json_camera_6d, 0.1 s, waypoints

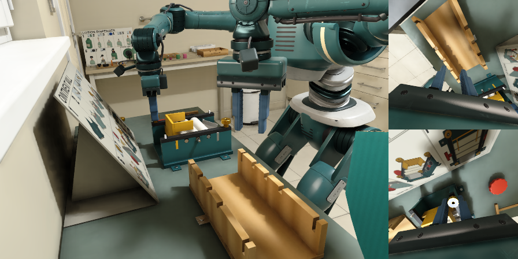R -115 -43 844, 6 92 39, -14 -37 92, 23. L 104 -9 538, 6 92 38, -90 -12 43, 33. Base. Camera 384, -6 -92 -38
{"right": {"position": [-0.115, -0.043, 0.844], "rotation": [-0.989, 0.107, -0.104, -0.137, -0.375, 0.917], "gripper": 0.023}, "left": {"position": [0.104, -0.009, 0.538], "rotation": [-0.442, 0.369, -0.818, -0.895, -0.122, 0.428], "gripper": 0.033}, "base": [0.000, 0.000, 0.000]}

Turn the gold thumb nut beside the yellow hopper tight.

{"right": {"position": [-0.115, -0.046, 0.842], "rotation": [-0.849, -0.156, 0.505, 0.525, -0.357, 0.772], "gripper": 0.000}, "left": {"position": [0.104, -0.010, 0.538], "rotation": [-0.442, 0.368, -0.818, -0.895, -0.123, 0.428], "gripper": 0.033}, "base": [0.000, 0.000, 0.000]}
